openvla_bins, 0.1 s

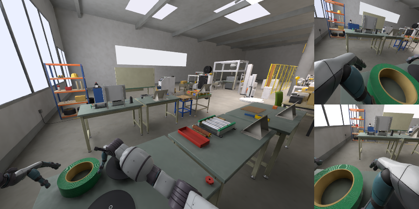R -404 415 765, -45 88 13, -29 -29 91, 119, tips 21 -34 140, 30 150 140, 5 150 141. L -670 451 670, 58 65 49, 42 28 -86, 119, tips 21 14 152, 30 -130 154, 6 -130 154. Base. Camera 738, 0 -95 -30

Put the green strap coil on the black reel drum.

128 130 128 128 127 128 255 128 128 128 128 128 128 128 128 128 128 128 128 128 128 128 255 128 128 128 128 128 128 128 128 128 128 128 128
